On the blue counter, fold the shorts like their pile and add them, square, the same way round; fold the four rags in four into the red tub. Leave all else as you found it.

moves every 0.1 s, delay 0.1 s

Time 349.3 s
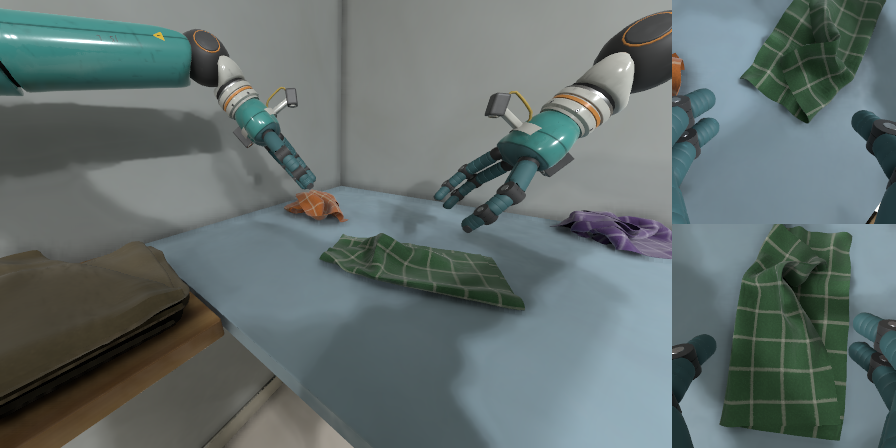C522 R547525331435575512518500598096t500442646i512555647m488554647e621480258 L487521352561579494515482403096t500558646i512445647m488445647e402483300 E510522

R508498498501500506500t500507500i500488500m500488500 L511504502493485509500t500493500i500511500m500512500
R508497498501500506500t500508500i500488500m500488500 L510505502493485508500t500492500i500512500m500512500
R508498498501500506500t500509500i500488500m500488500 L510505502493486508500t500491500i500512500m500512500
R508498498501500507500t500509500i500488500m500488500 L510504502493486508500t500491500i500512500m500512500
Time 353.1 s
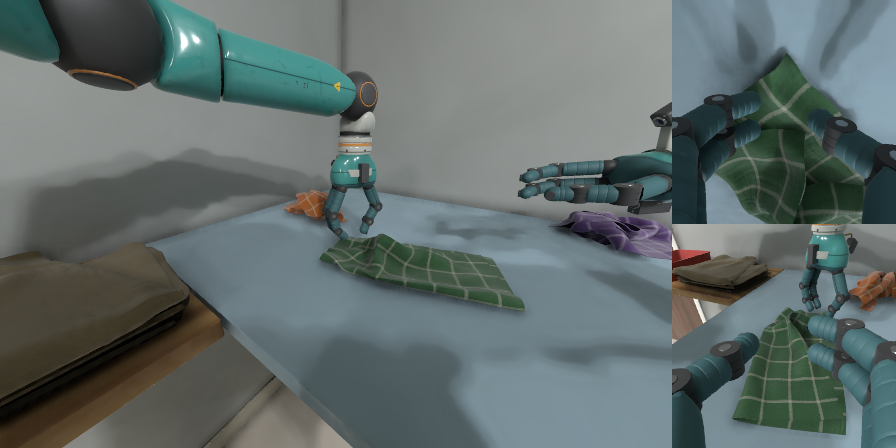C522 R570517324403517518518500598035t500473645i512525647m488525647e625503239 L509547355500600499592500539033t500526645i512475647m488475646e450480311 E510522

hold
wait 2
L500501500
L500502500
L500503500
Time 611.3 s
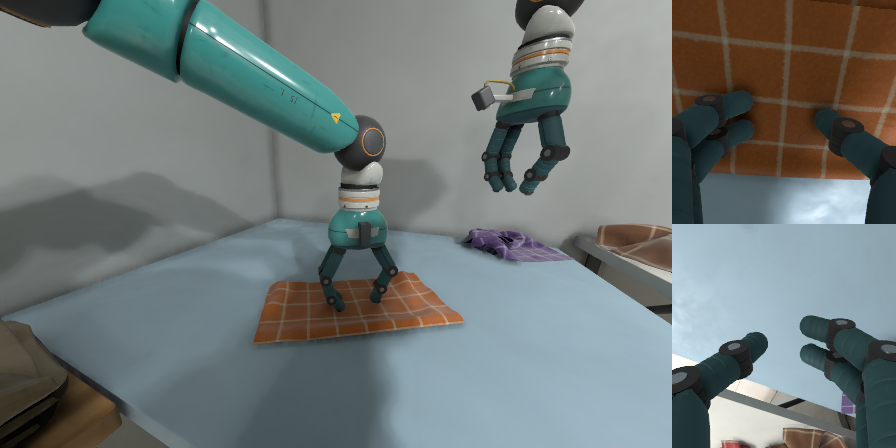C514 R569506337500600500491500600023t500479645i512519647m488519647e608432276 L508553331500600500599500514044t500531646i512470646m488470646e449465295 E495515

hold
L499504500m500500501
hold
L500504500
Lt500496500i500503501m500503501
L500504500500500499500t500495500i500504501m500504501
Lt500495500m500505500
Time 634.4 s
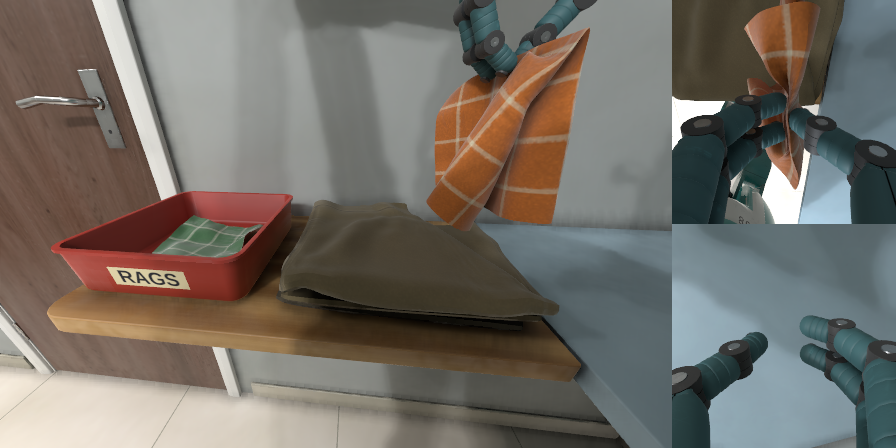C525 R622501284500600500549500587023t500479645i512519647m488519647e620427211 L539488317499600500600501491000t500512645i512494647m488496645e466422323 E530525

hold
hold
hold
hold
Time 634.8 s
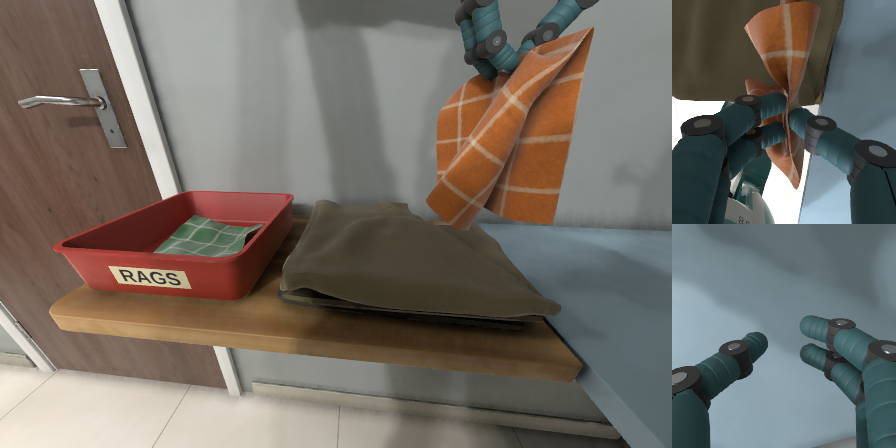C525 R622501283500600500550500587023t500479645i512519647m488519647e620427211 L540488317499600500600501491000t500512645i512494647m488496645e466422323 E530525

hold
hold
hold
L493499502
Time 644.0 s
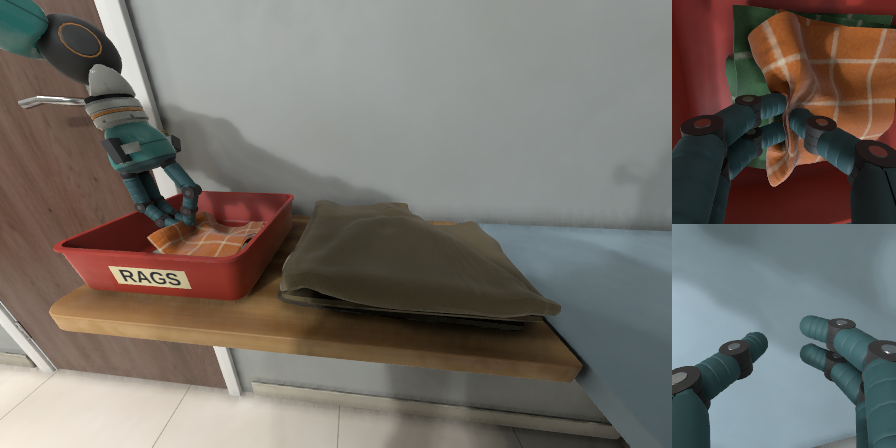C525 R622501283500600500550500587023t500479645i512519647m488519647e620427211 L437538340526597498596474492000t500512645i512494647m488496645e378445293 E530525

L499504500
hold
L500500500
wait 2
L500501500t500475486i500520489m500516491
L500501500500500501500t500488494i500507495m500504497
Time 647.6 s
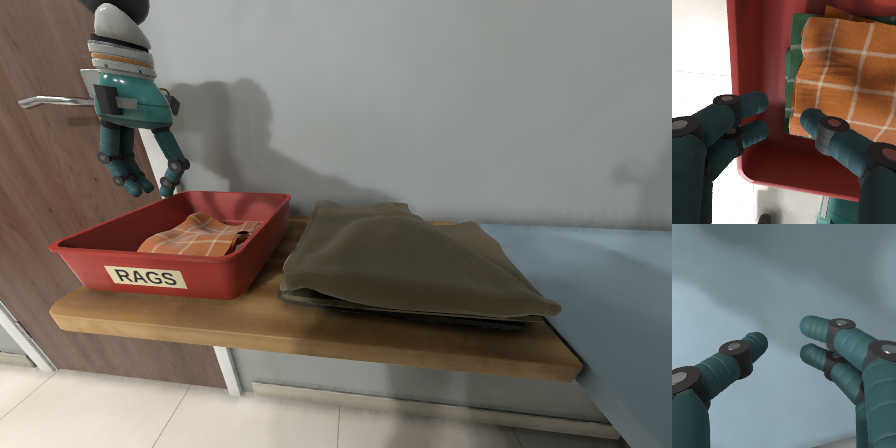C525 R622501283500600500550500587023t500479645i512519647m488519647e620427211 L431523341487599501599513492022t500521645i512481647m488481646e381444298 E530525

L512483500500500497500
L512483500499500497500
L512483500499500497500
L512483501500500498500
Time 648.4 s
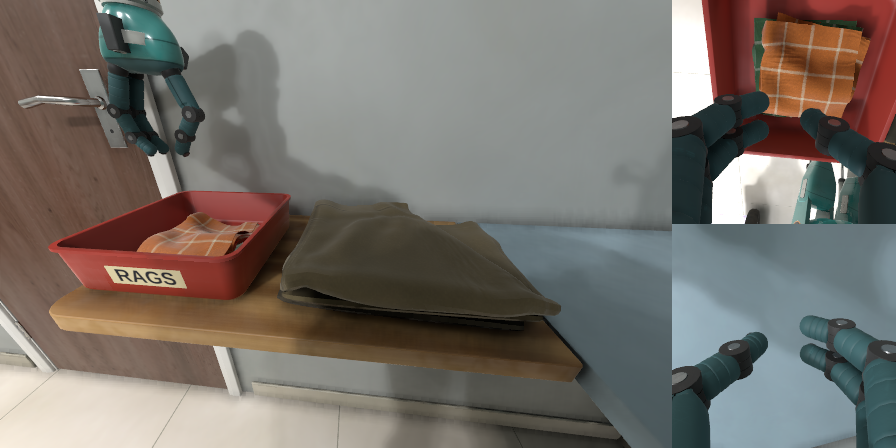C525 R622501283500600500550500587023t500479645i512519647m488519647e620427211 L441507341495600500600505492022t500521645i512481647m488481646e382443299 E530525

L512483500499500497500
L510486501500500498500
L507491501500500499500
L503495500500500499500
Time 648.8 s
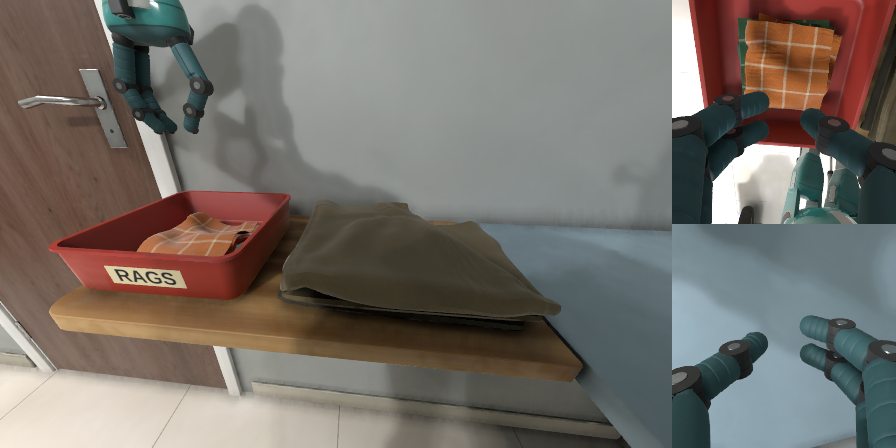C525 R622501283500600500550500587023t500479645i512519647m488519647e620427211 L446500341499600500600501492022t500521645i512481647m488481646e384442301 E530525

hold
hold
hold
L508497497
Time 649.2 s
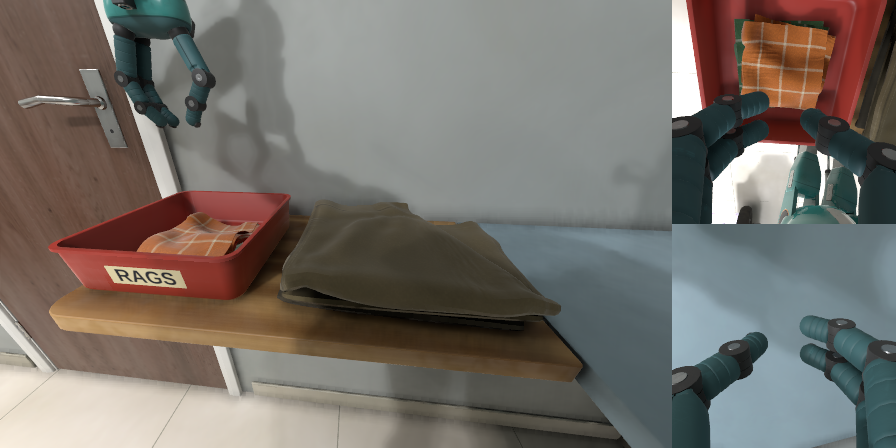C525 R622501283500600500550500587023t500479645i512519647m488519647e620427211 L447499341500600500600500492022t500521645i512481647m488481646e384442301 E530525

L517493494
L526489491
L532486488
L535485486
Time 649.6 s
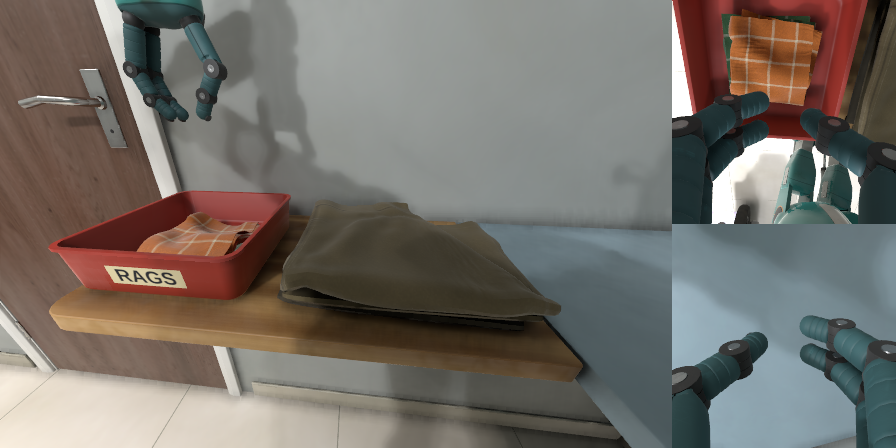C525 R622501283500600500550500587023t500479645i512519647m488519647e620427211 L454496339500600500600500492022t500521645i512481647m488481646e388440305 E530525

L536485487e523485517
L536485487
L536484487
L535486487
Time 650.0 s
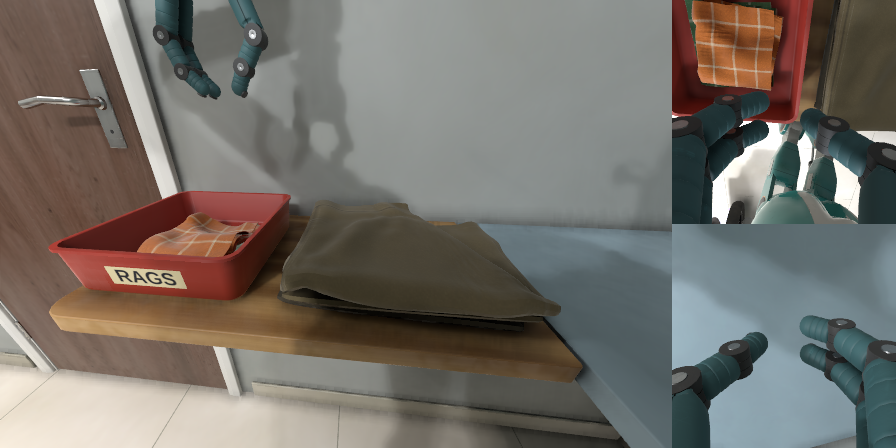C525 R622501283500600500550500587023t500479645i512519647m488519647e620427211 L470489333500600500600500492022t500521645i512481647m488481646e398434312 E530525

L536487488
L538491490500498499500
L539495492500497499500e535487512
L540497493499497500500e539485510
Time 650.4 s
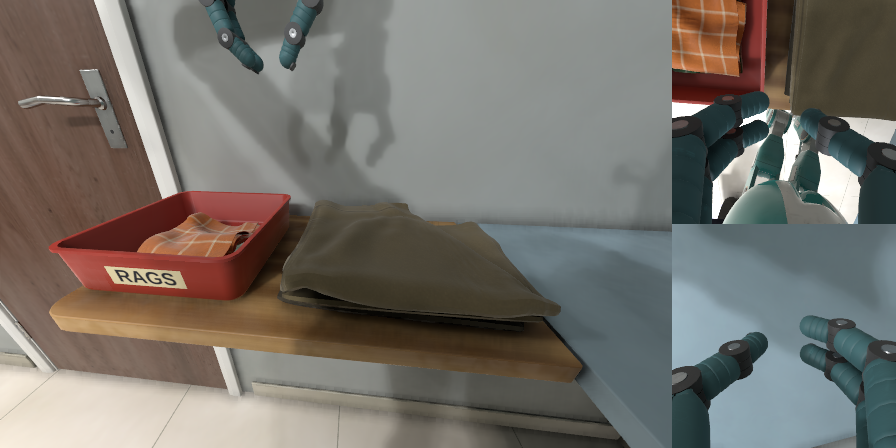C525 R622501283500600500550500587023t500479645i512519647m488519647e620427211 L486484328500600500600500493022t500521645i512481647m488481646e412428319 E530525

L540497493499498500500
L540497493500498500500
L538498494500497499500
L531498495
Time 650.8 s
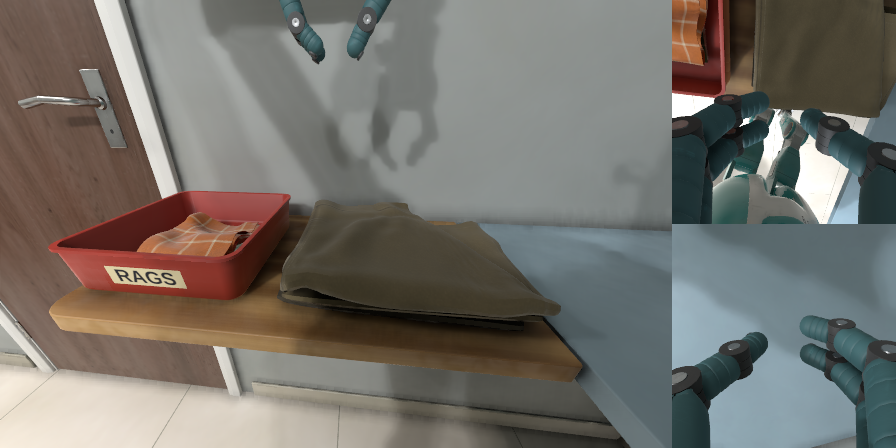C525 R622501283500600500550500587023t500479645i512519647m488519647e620427211 L504482325499600500600501497022t500521645i512481647m488481646e429423323 E530525

L522498496500499500500
L511499498500499500500
L503500500
hold
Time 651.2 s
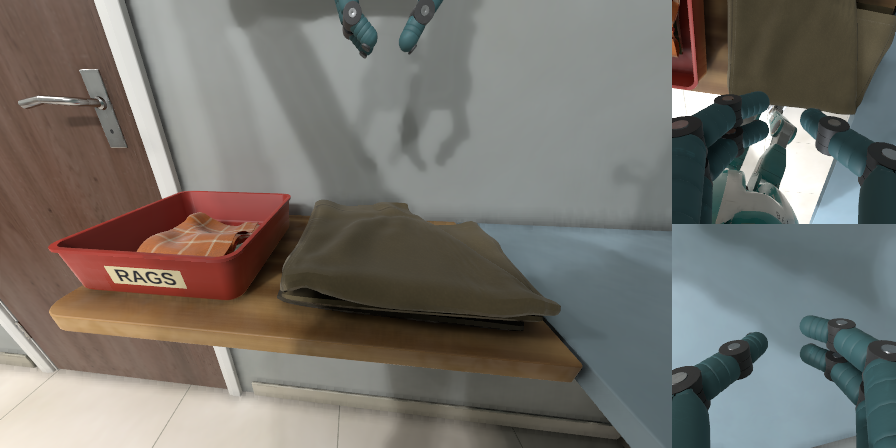C525 R622501283500600500550500587023t500479645i512519647m488519647e620427211 L514481323499600500600501500022t500521645i512481647m488481646e440421324 E530525

hold
L500500500
hold
B500500498
B500500489
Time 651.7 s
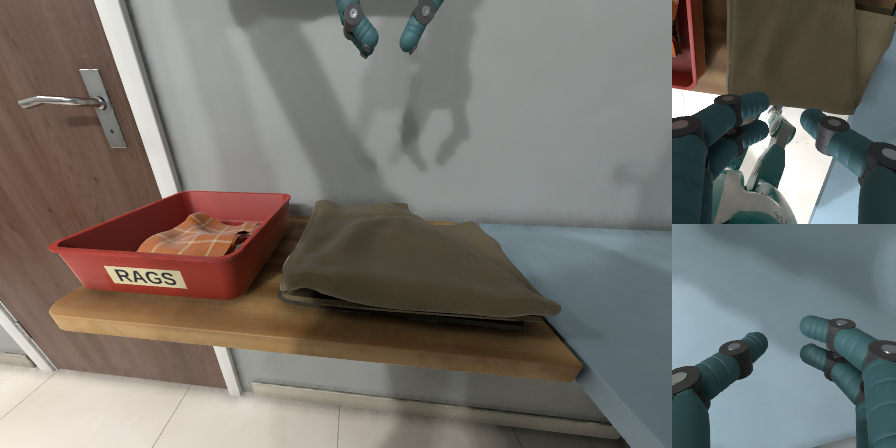C525 R622501283500600500550500587023t500479645i512519647m488519647e620427211 L514481323500600500600500500022t500521645i512481647m488481646e439422325 E530525

B500500477
B500500465
B500500454
B500500444
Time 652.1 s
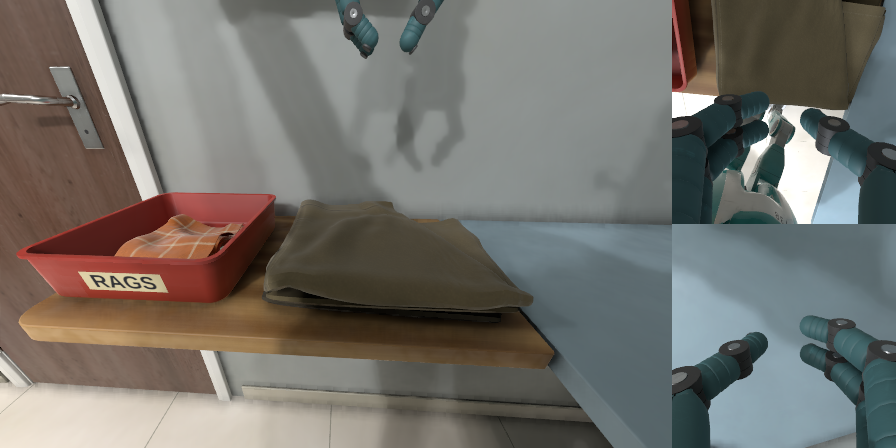C525 R623501281500600500551500586023t500479645i512519647m488519647e620427208 L516482323500600500600500498022t500521645i512481647m488481646e441422325 E530525

B500500437
B500500432
B500500427
B500500425
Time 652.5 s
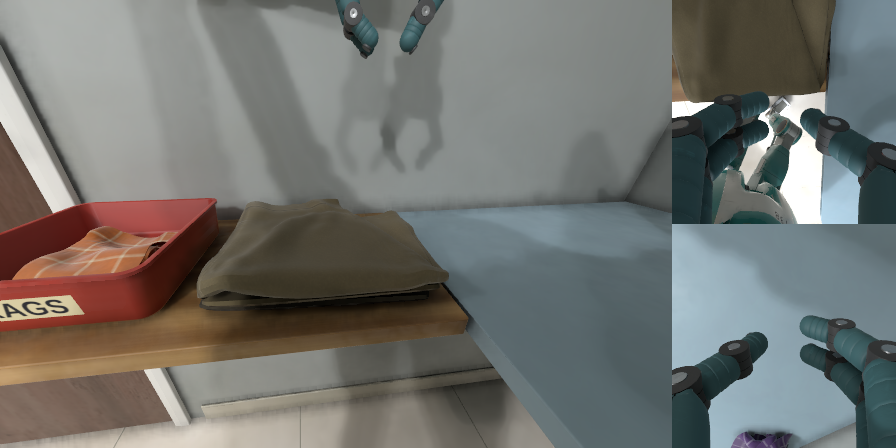C525 R621503276500600500552500586023t500479645i512519647m488519647e617428203 L514483319500600500600500497022t500521645i512481647m488481646e440423322 E530525

B500500425
B500500427
B500500431
B500500438
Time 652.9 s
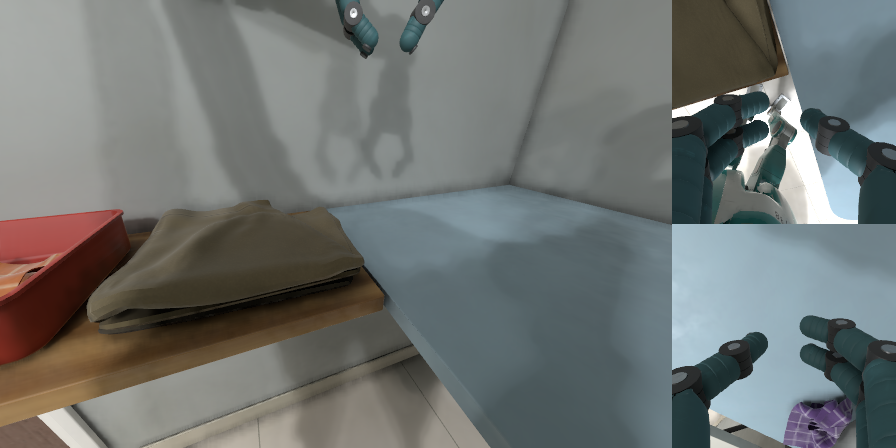C525 R625501275500600500551500586023t500479645i512519647m488519647e622427202 L518481316500600500600500498022t500521645i512481647m488481646e443421319 E530525

B500500446
B500500455
B500500466
B500500477
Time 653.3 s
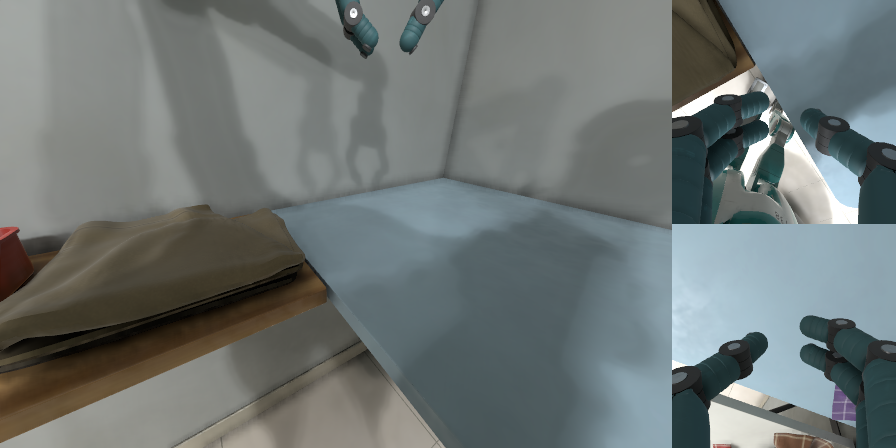C525 R620499275500600500551500586023t500479645i512519647m488519647e617425203 L513479316500600500600500498022t500521645i512481647m488481646e439419319 E530525

B500500489
hold
hold
B500500500 E496499
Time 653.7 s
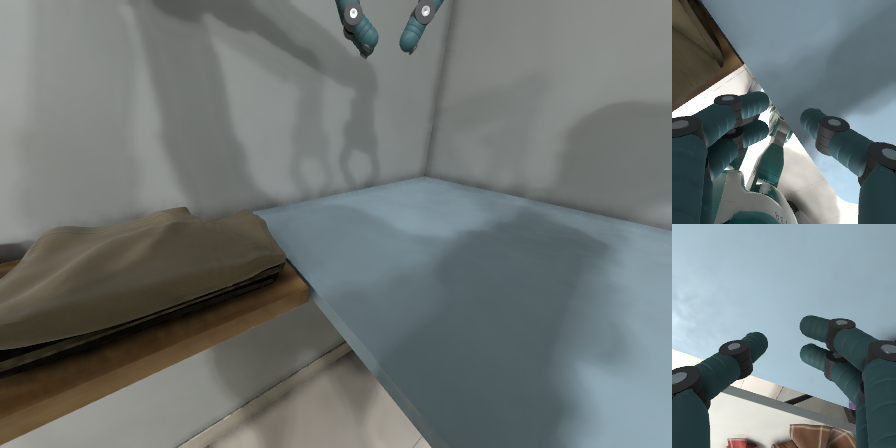C525 R619501277500600500549500587023t500479645i512519647m488519647e618427204 L511481316500600500600500500022t500521645i512481647m488481646e437421317 E530525

E478495
E447489
E413483
E386477
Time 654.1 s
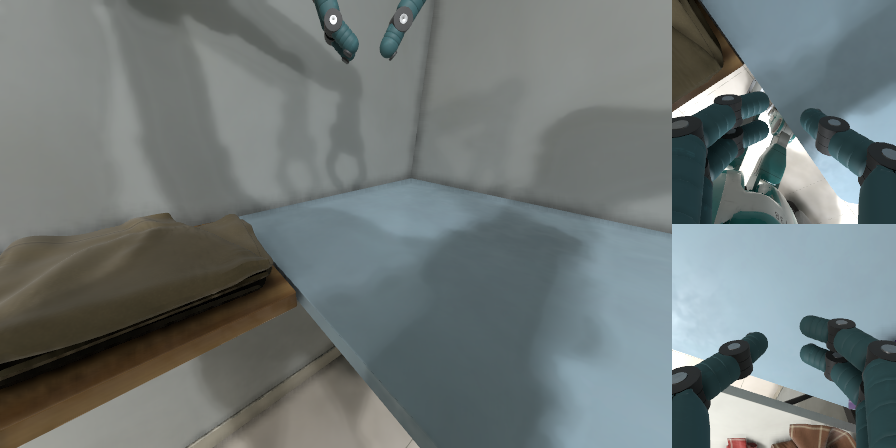C524 R616502282500600500545500589023t500479645i512519647m488519647e617428209 L506482316500600500600500505022t500521645i512481647m488481646e431422314 E525524

E373475
E375475
E392478
E423484
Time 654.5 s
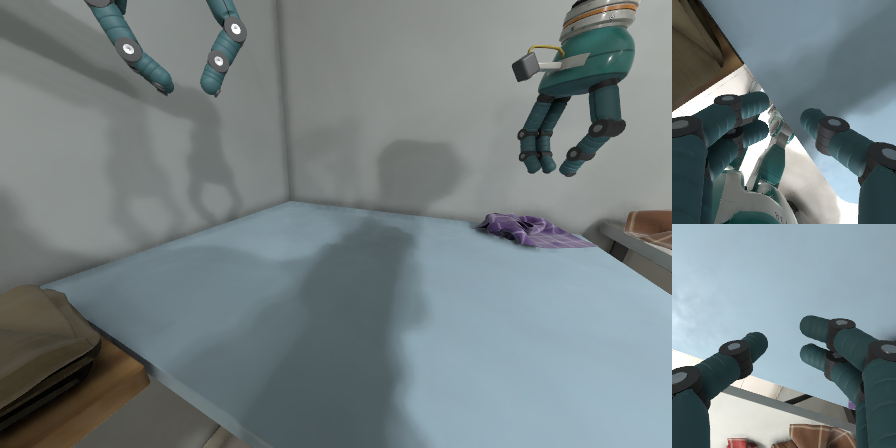C518 R578502336500600500497500600023t500479645i512519647m488519647e614428273 L465482314500600500586500551022t500521645i512481647m488481646e401422277 E495518

hold
hold
hold
hold
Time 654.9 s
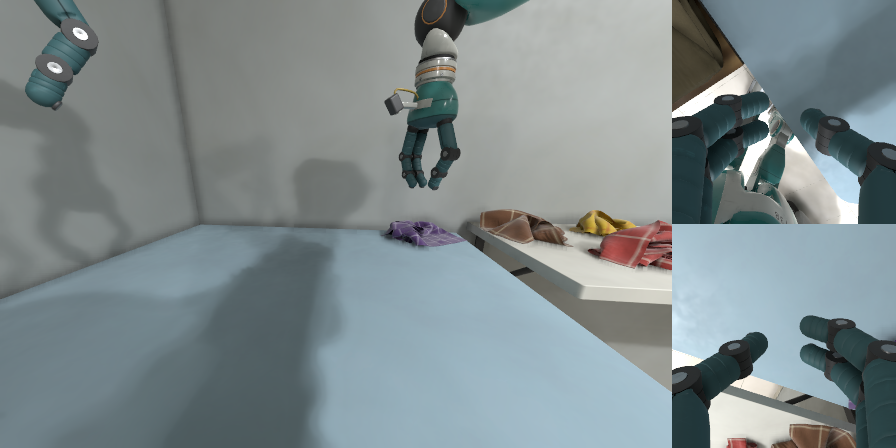C515 R537504354500600500466500594023t500479645i512519647m488519647e591430305 L437484298500600500565500576022t500521645i512481647m488481646e388424242 E480515

hold
hold
hold
R502501503501497500500t500493500i500507500m500507500
R505502507503493499500
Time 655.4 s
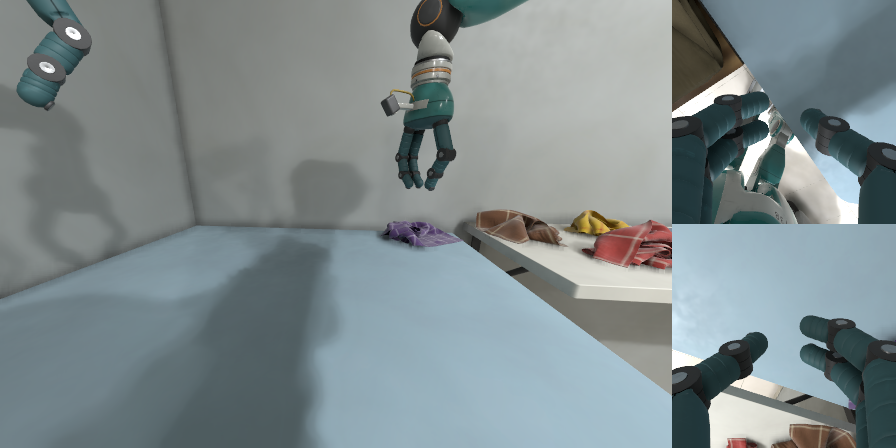C515 R536504354500600500464500593023t500479645i512519647m488519647e591430306 L437484297500600500564500577022t500521645i512481647m488481646e388424241 E480515

R507503511504490498500
R509504513505487498500t500498500
R510504515506486498500
R510504515506485498500
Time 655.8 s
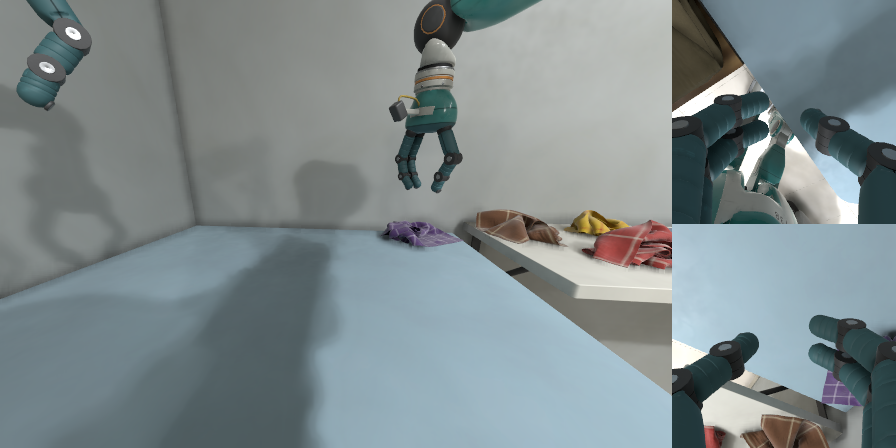C515 R540506360502600507449495586036t500473646i512526647m488526647e592431306 L437484297500600500564500577022t500521645i512481647m488481646e388424241 E480515

R510504515506485498500
R510505515506486497500
R510505514506486497500
R510504514506486498500
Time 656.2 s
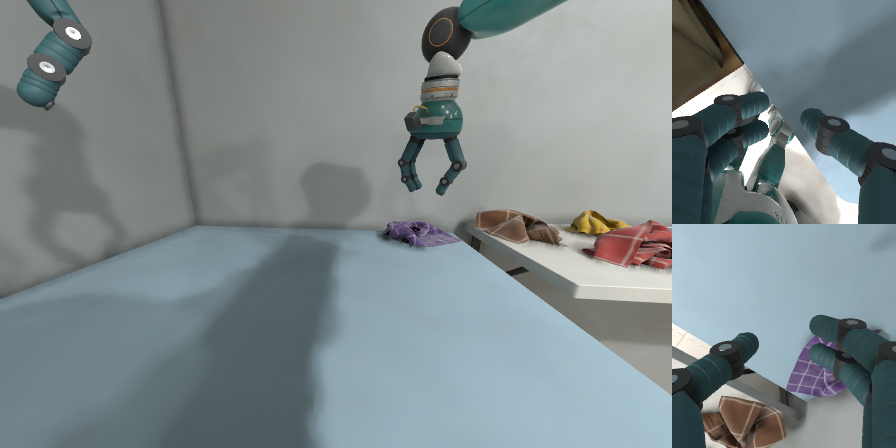C515 R544508367503599517431490572036t500473646i512526647m488526647e594433306 L437484297500600500564500577022t500521645i512481647m488481646e388424241 E480515

R510504515506485498500e505502498
R510506516506485497500e503500498
R509510517505486496500e500504502
R508514518504486496500
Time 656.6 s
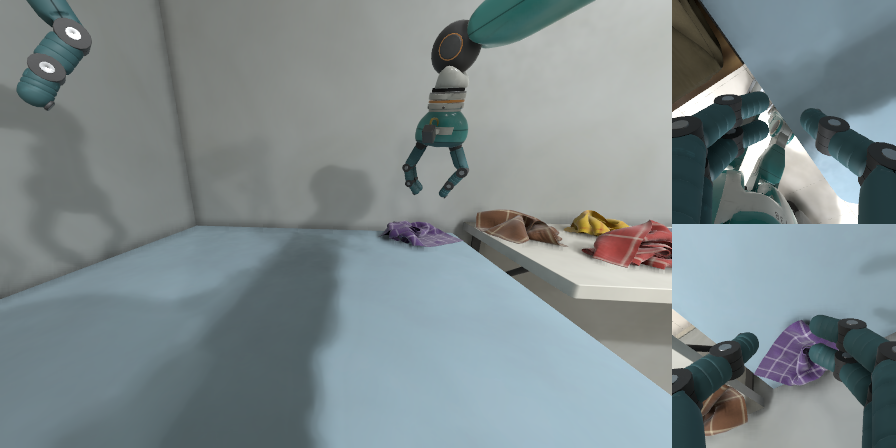C515 R548510374502596526416488553036t500473646i512526647m488526647e596434305 L437484297500600500564500577022t500521645i512481647m488481646e388424241 E480515

R508516520504486495500
R507516520505486495500
R507516520505486495500
R508516520505486494500
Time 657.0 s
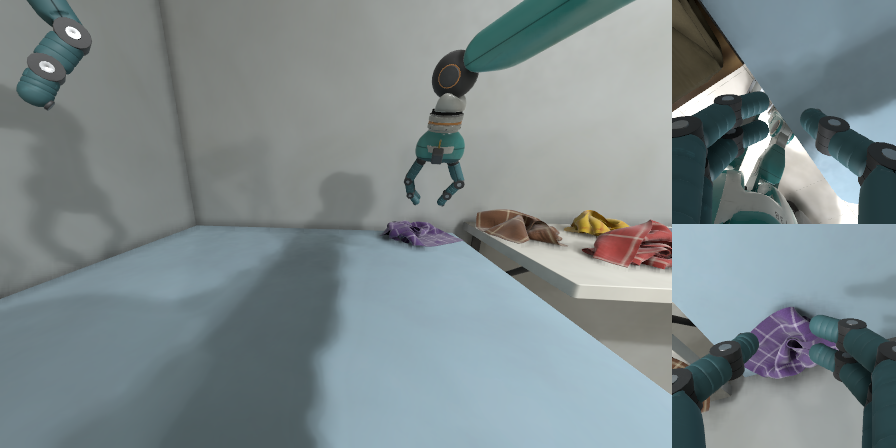C515 R552517383503594533406492533036t500473646i512526647m488526647e594438308 L437484297500600500564500577022t500521645i512481647m488481646e388424241 E480515

R507516519505486494500
R507516518504487495500
R506513515503489496500
R505509511503492497500
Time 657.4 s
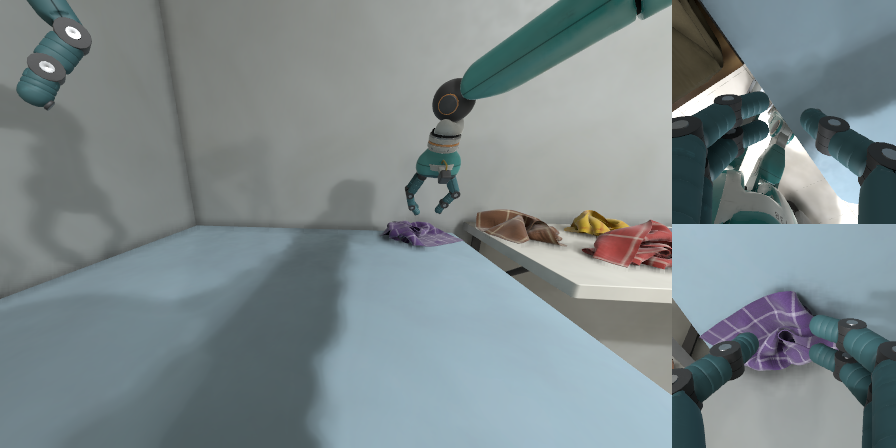C515 R555524391504592540401498513036t500473646i512526647m488526647e593442311 L437484297500600500564500577022t500521645i512481647m488481646e388424241 E480515

R502504506502496499500
hold
hold
hold
R500504502499498500500
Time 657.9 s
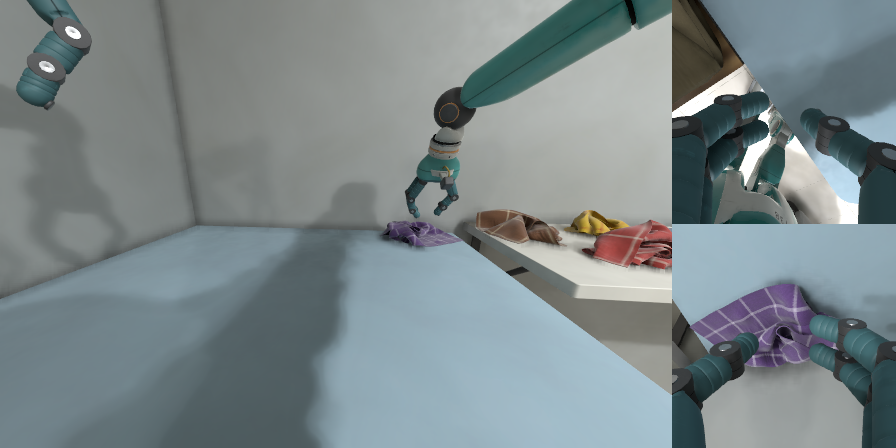C515 R556525394503591542400500508036t500473646i512526647m488526647e592444311 L437484297500600500564500577022t500521645i512481647m488481646e388424241 E480515

R500508505498496499500
R499512508497494499500
R498514510496492499500
R498515511496491499500e486511509
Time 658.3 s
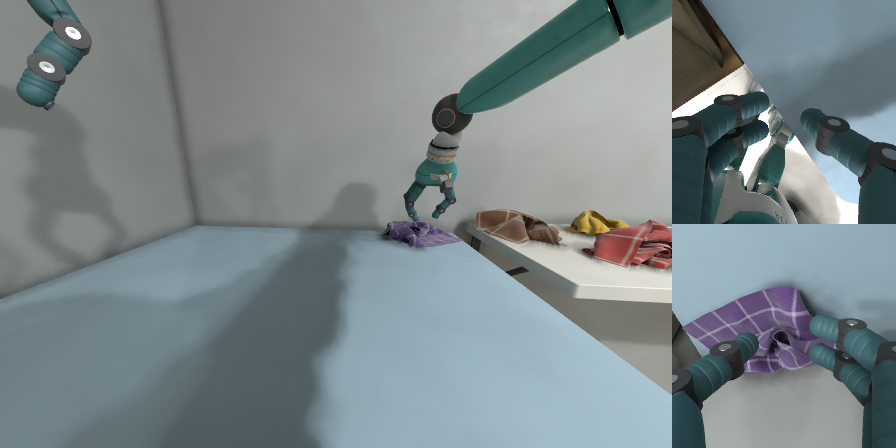C515 R556529396501592539400501502036t500473646i512526647m488526647e590447313 L437484297500600500564500577022t500521645i512481647m488481646e388424241 E480515

R499516511496492499500e486514509
R498516511496492499500e486517509
R498517510496492499500
R499516509498494499500
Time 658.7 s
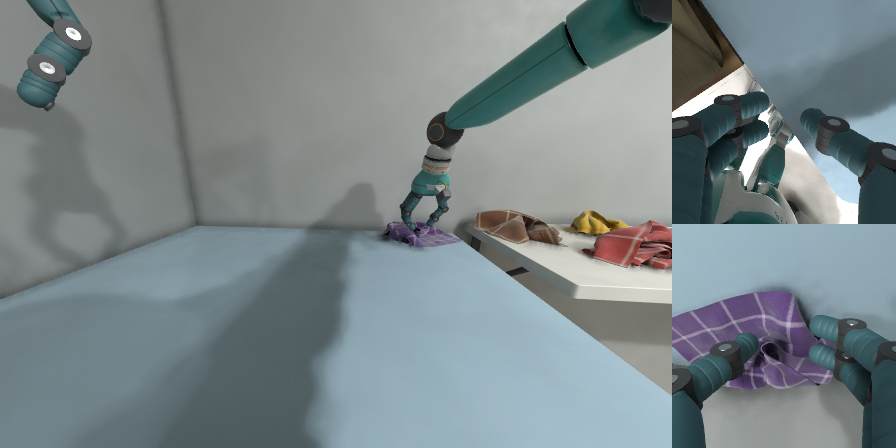C515 R555537401498595533401502487036t500473646i512526647m488526647e583456318 L437485297500600500564500577022t500521645i512481647m488481646e388425241 E480515

R499516508499496499500
R499517507
R499517507
R499514505
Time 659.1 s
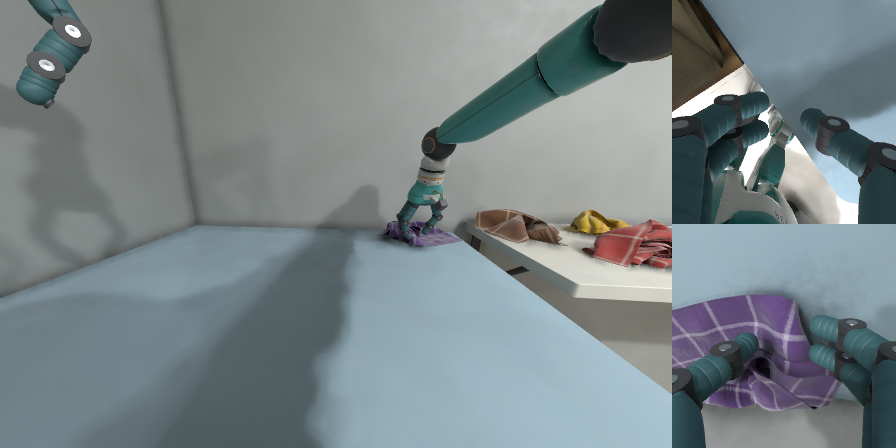C515 R557548402497595531402503483036t500473646i512526647m488526647e581466318 L439489295500600500564500576022t500521645i512481647m488481646e390429239 E480515

R499510503
R500505502
hold
hold
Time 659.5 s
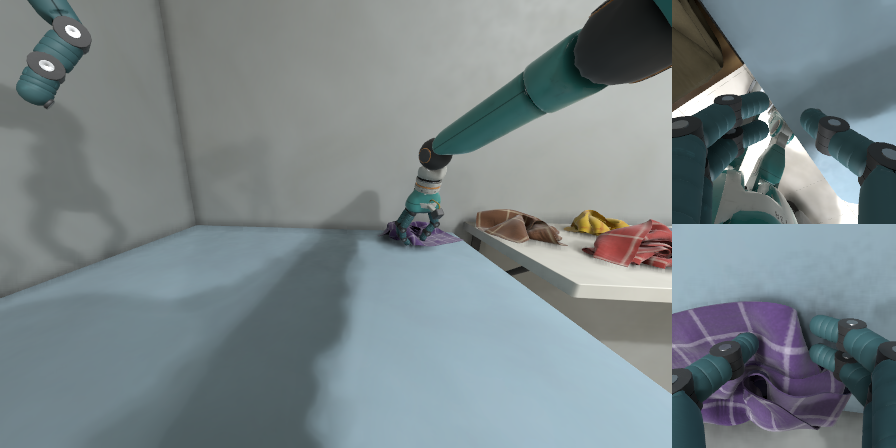C515 R557552404497595531402503483036t500473646i512526647m488526647e579470319 L439489295500600500564500576022t500521645i512481647m488481646e390429239 E480515

hold
Rt500505500i500495500m500495500
R500500500
Rt500505500i500495500m500495500
Rt500505500i500495500m500495500
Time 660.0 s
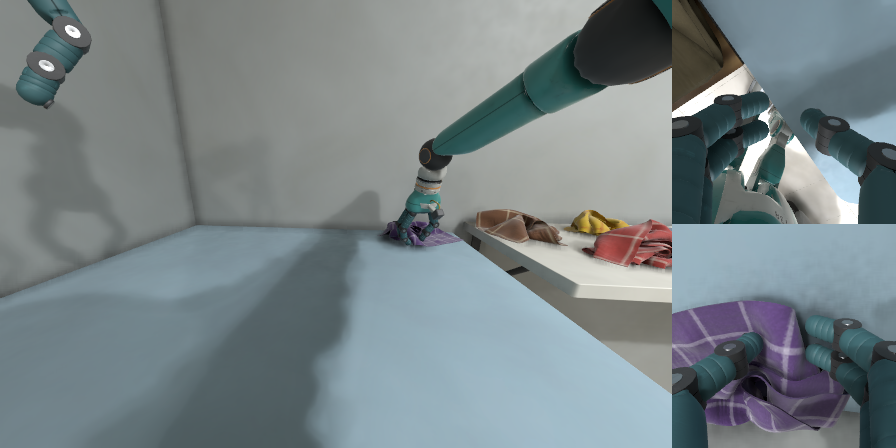C515 R557552404497595531402503483029t500477646i512522647m488522647e579470319 L439489295500600500564500576022t500521645i512481647m488481646e390429239 E480515

Rt500505500i500495500m500495500
Rt500505500i500495500m500495500
Rt500505500i500495500m500495500
Rt500505500i500495500m500495500
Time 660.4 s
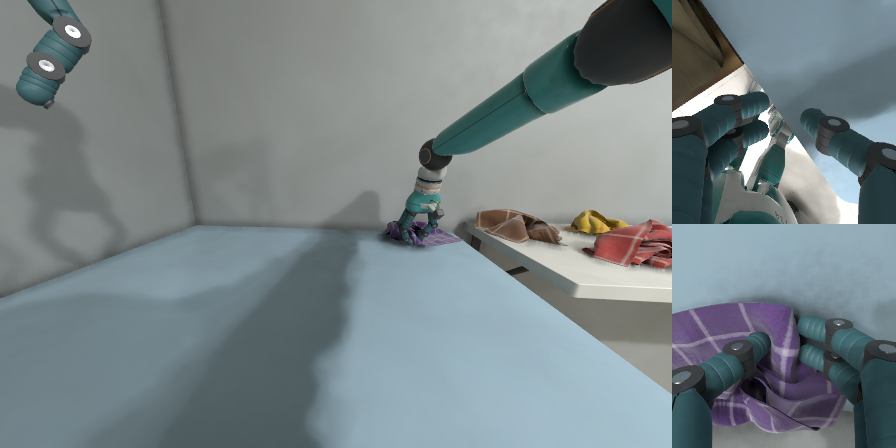C515 R557552404497595531402503483018t500482646i512517647m488517647e579470319 L439489295500600500564500576022t500521645i512481647m488481646e390429239 E480515

Rt500505500i500495500m500495500
Rt500505500i500495500m500495500
Rt500505500i500495500m500494500
Rt500505500i500495500m500494500
